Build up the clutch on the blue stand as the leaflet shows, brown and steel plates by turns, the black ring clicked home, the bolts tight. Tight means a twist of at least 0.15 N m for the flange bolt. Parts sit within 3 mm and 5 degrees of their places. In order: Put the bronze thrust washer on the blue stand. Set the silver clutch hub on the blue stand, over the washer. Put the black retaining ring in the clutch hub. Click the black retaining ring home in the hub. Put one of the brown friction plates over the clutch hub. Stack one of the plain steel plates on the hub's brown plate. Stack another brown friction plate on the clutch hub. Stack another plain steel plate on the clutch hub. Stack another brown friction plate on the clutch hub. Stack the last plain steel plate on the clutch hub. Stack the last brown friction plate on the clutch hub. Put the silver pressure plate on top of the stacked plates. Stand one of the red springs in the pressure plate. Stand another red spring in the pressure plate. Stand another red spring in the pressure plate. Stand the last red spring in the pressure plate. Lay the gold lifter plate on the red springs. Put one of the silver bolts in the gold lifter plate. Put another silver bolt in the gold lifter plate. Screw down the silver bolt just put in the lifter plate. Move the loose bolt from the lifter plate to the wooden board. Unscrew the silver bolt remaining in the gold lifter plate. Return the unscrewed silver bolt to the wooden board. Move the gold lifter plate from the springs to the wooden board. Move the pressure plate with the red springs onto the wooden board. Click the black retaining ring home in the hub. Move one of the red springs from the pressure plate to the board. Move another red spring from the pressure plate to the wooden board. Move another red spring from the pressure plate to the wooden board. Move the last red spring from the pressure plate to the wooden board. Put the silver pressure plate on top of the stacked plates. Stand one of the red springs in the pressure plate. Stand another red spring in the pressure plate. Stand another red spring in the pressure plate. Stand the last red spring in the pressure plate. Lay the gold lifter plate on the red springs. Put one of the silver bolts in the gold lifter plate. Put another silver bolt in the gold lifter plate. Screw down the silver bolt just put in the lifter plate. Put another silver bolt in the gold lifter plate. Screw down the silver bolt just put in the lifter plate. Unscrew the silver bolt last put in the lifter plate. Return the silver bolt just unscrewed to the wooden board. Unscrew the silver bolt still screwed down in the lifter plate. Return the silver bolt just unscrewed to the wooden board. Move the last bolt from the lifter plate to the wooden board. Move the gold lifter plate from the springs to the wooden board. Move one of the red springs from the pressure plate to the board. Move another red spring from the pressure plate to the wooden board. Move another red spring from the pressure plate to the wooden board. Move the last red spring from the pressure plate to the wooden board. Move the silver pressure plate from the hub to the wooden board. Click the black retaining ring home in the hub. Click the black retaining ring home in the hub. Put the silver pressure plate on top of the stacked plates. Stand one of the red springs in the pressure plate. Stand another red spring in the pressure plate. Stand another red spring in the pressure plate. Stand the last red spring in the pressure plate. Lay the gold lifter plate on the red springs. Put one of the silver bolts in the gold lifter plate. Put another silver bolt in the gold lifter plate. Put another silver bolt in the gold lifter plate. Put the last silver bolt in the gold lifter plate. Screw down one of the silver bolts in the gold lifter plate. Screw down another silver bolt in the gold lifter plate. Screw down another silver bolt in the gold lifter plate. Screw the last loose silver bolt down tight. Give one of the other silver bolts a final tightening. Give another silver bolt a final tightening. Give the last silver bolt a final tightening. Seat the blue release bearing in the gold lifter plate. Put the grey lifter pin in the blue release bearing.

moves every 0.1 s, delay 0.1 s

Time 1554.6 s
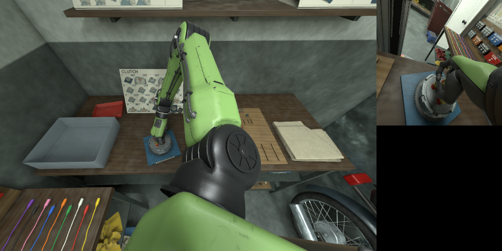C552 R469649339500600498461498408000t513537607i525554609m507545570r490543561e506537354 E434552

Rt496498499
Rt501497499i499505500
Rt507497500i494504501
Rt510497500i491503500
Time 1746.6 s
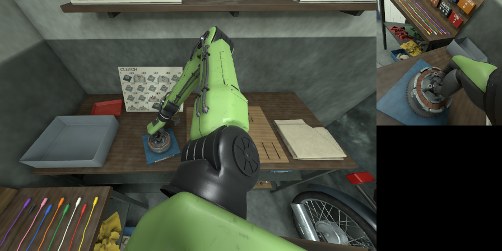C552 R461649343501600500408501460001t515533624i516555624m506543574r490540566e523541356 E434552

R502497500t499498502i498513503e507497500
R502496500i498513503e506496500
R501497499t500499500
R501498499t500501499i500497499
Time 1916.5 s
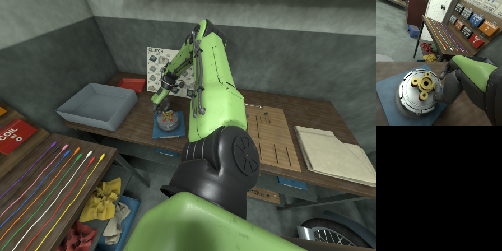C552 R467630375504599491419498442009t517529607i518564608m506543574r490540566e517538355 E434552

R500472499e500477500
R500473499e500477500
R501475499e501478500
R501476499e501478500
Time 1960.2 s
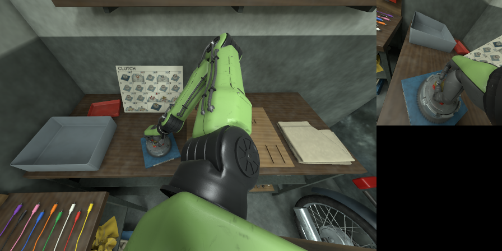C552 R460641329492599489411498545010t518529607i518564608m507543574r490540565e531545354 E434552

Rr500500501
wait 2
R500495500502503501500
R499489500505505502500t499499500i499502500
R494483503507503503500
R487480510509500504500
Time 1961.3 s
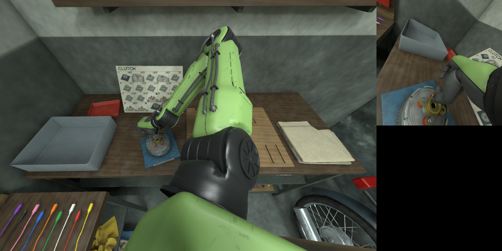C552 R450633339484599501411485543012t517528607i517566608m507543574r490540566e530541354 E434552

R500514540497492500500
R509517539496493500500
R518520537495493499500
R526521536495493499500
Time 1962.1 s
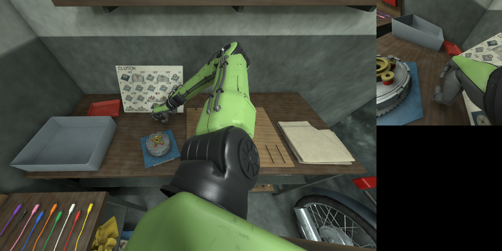C552 R463647371486598486404490525012t517528607i517566608m507543574r490540566e539551353 E434552

R546510525497496500500
R548508523498496499500
R550507521499497499500
R550505518499497499500
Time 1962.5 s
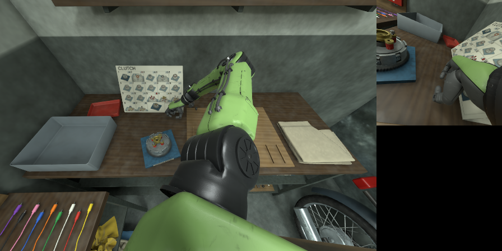C552 R483651383488597481402491519012t517528607i517566608m507543574r490540566e545556351 E434552

R551503514499498499500
R552501512499498499500
R554500509
R553499506500499499500
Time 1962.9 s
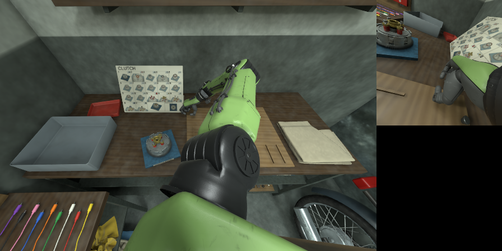C552 R505653390489597479401492515012t517528607i517566608m507544574r490540566e550561348 E434552

R553497504500499498500
R553496501500499498500
R553495499
R553493497501500499500
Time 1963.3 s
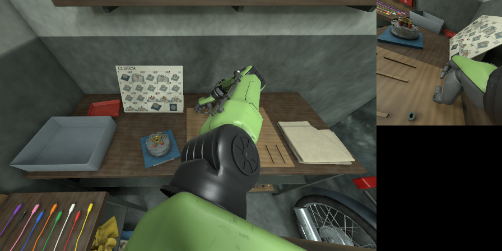C552 R529652392491597479401494514012t517528607i517566608m507543574r490540566e556565345 E434552

R553492495501500498500
R553492492501500498500
R552490490502501498500
R551489488502501498500
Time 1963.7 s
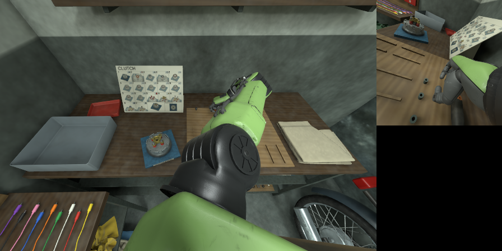C552 R552649390492598480401495514012t517528607i517566608m507544574r490540566e561569341 E434552

R546489488502501498500
R540490488502502498500
R530492490501502498500
R521494492501501498500
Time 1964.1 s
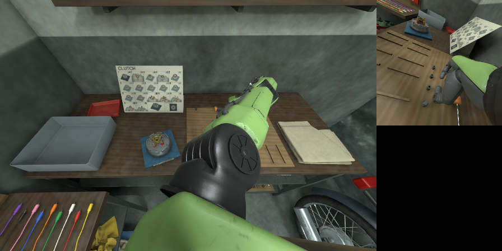C552 R573644385494599484401497516012t517528607i517566608m507543574r490540566e566572337 E434552

R513496495
R508498496
R504499498
hold
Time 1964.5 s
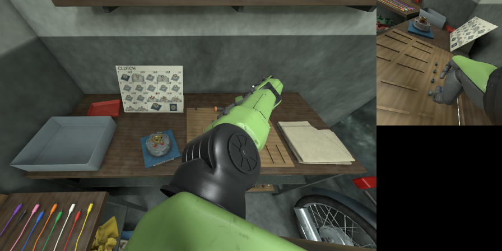C552 R580642383496599485401498517012t517528607i517566608m507543574r490540566e568573335 E434552

hold
R499500500500500500500
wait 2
R500502500
R500509500e500508500
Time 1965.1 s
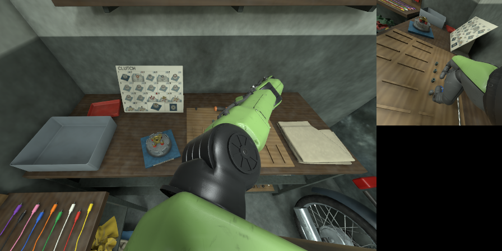C552 R580643383496599485401498517012t517528607i517566608m507544574r490540566e568573335 E434552

R500517500e500518500
R500521500e500523500
R500520501e500521500
R500516500e500516500
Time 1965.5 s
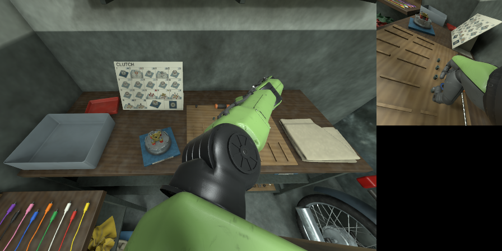C552 R580643382496599485401498517012t517528607i517566608m507544574r490540566e568572335 E434552

Re500508500
hold
hold
hold
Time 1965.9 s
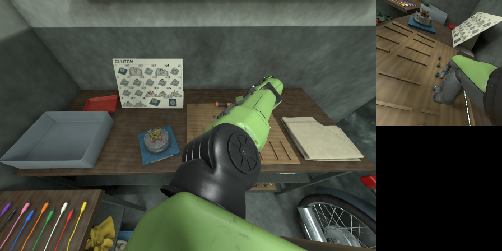C552 R580642383496599485401498517012t517528607i517566608m507543574r490540566e568573335 E434552

R500501500
hold
hold
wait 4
R500505500501501499500
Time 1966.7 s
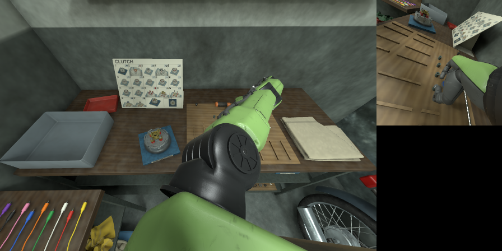C552 R580643383496599485401498517012t517528607i517566608m507544574r490540566e568573335 E434552

R501509501
R500510500501501499500e502502498
R500508501502501499500e502499498
R500506500501501499500
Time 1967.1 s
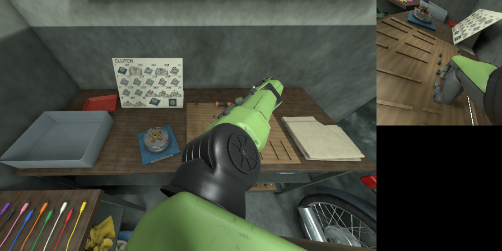C552 R580646383497599487402500518012t517528607i517566608m507543574r490540566e568574334 E434552

R500505499501501499500
R500503500
hold
hold
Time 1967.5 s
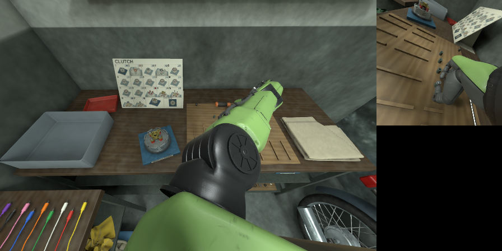C552 R580648383498599488402500519012t517528607i517566608m507544574r490540566e569573334 E434552

Rt501504500i501496500
Rt501505500i501495500
Rt500505500i500495500
Ri501495500
Ri501495500
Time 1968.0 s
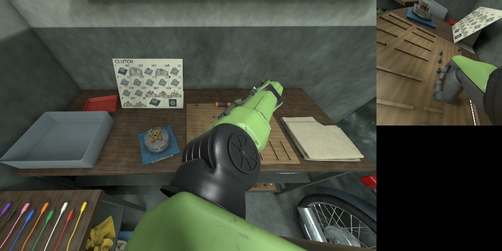C552 R580648383498599488402500519006t518532607i518562608m507543574r490540566e569573334 E434552

Rt500501500i501495500
Rt500502500i500495500
Rt500499499i499499499
Rt500502498i500497498m500500499r500500499
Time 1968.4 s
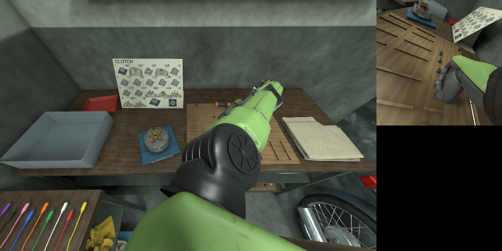C552 R580648383498599488402500519002t517533607i519557609m507543574r490540566e569573334 E434552

Rt501503498m500500497r500500497
Rt501504498i501496498
Rt501504498i501495498m500500497r500500497
Rm500500497r500500497
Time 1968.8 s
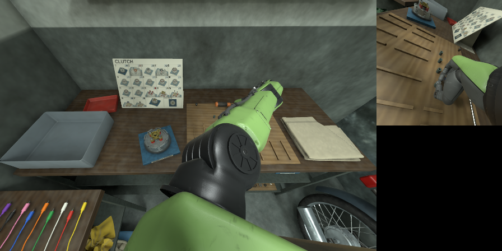C552 R580648383498599488402500519001t517534606i518557608m507544571r490540564e569573334 E434552

Rm500500497
Rm500500497r500500497
hold
R499496499m500500497r500501497e500496500
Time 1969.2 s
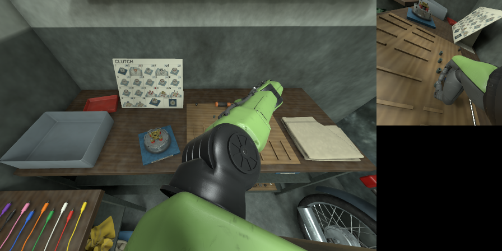C552 R580648383498599488402500519001t517534606i519557608m507544568r490540560e569573334 E434552

R499489499e500489500
R500485499t500504498m500500497r500501498e500486500
R500489499e500490500
Rm500501498r500501499
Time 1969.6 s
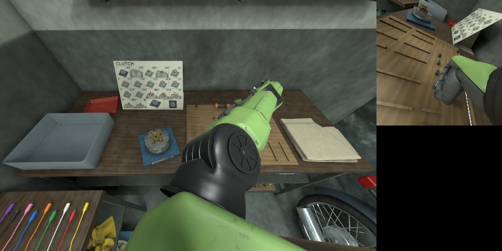C552 R580648383498599488402500519001t518534606i519556608m507544565r490541557e569573334 E434552

hold
hold
R500499500r500501499
hold
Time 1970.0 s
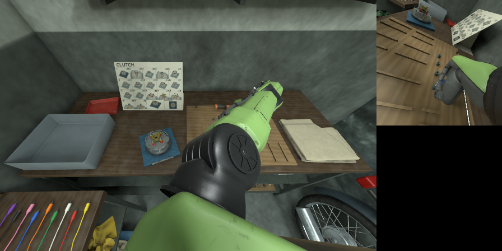C552 R580648383498599488402500519001t518534606i519556608m507545563r490542556e569574334 E434552

hold
hold
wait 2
R500498500
R500493500e500494500
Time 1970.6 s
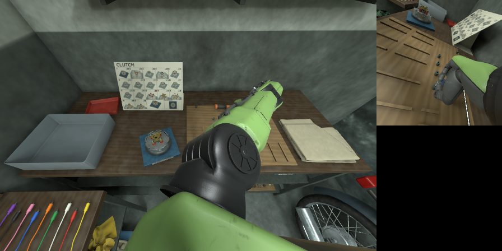C552 R580648383498599488402500519001t518534606i519556608m507545563r490543556e569573334 E434552

R499486500e500486500
R499478499e500480500
R499473499e499477501
R499472499e499477501
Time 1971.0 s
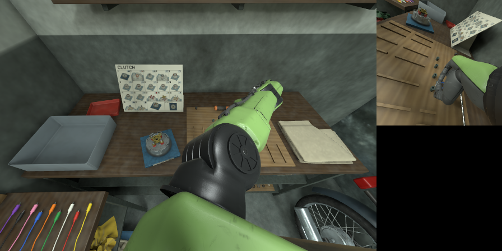C552 R580648383498599488402500519001t518534606i519556608m507545563r490543556e569573334 E434552

R499475499e500478500
R499477499e500478500
R500477499e500478500
R500481498e501479499
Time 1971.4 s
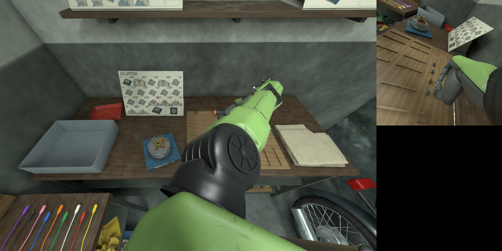C552 R580647383498599488402500519001t518534606i519556608m507545563r490543556e569573334 E434552

R499488498e501483499
Re501493499
hold
hold
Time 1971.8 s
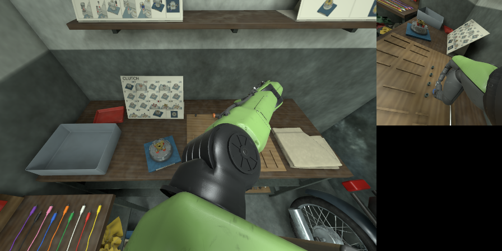C552 R580648383498599488402500519001t518534606i519556608m507545563r490543556e569574334 E434552

hold
hold
R489504503499500500500
R477510506498500501500
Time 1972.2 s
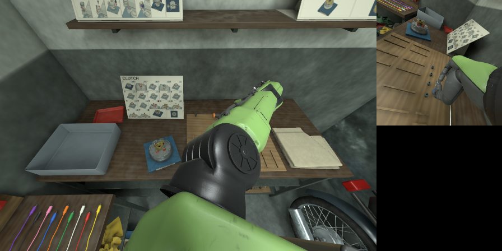C552 R580648383498599488402500519001t518534606i519556608m507545563r490543556e569573334 E434552

R465516509498500501500
R457519509498500500500
R452519508498500500500
R449518506499500500500
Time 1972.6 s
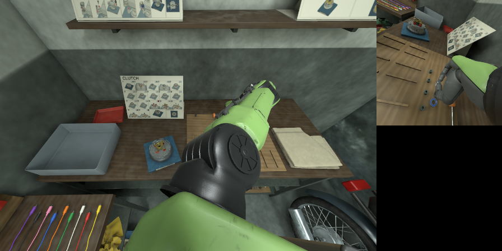C552 R566655386497599485402500519001t518534606i519556608m507545563r490543556e566571337 E434552

R449517504499500500500
R448515501499501500500
R448513499
R447510496500502499500
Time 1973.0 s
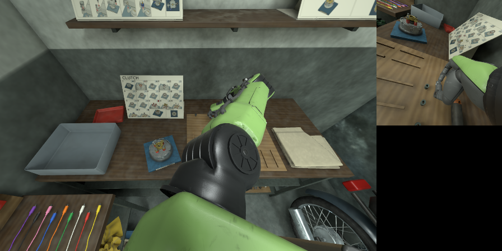C552 R544662388498598482402501520001t518534606i519556608m507545563r490543556e561568341 E434552

R447508494501502499500
R447506492501502499500
R447505490501502499500
R448502487501503499500
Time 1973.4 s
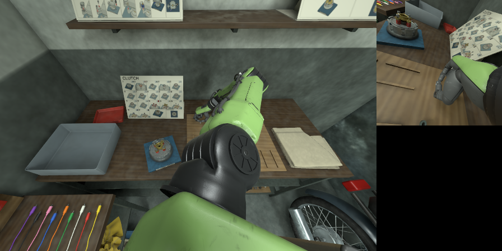C552 R521666385499599483403503522001t518534606i519556608m507545563r490543556e556565345 E434552

R448499484501503500500
R449496481501503500500
R451494479501503499500
R452491477502503499500
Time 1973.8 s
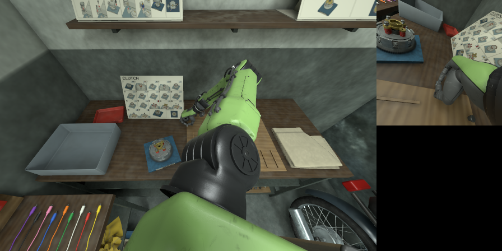C552 R498666378499599484404504527001t518534606i519556608m507545563r490543556e550560348 E434552

R454489473502503500500t499504498i501495497
R457486469501503500500
R462485465501503500500
R467484461501503501500
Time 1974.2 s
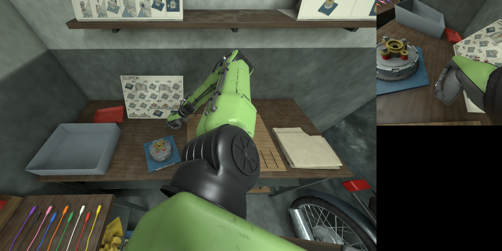C552 R479661367500599486405504531001t517534606i519556608m507545563r490543556e541554352 E434552

R475486460500502501500
R483487461500502501500
R490491469
R494493477
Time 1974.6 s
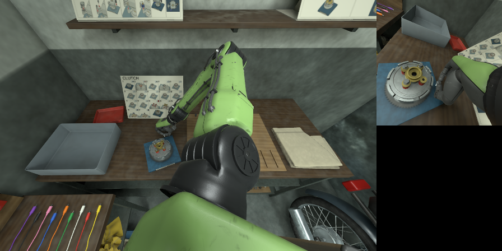C552 R467655350499599487406504535001t517534606i519556608m507545563r490543556e536550354 E434552

R497496485499500500500
R499498491
R500499496
hold
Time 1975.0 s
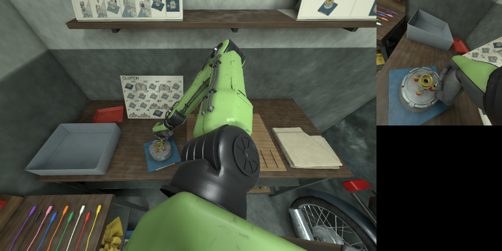C552 R465653343499599487406504535001t517534606i519556608m507545563r490543556e535549354 E434552

hold
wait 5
R500500500
R500502500
R500503500
